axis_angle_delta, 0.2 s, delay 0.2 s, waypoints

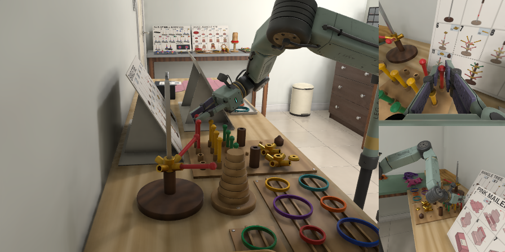R 532 -485 101, 91 -11 -41, -12 -99 0, 14. Base. Camera 1105 224 399, -57 -75 -34, -80 60 0

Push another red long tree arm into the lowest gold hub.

position: 2.0 1.0 6.0; rotation: -0.62 0.32 -0.72 0.1; gripper: 0.0
base: 0.0 0.0 0.0
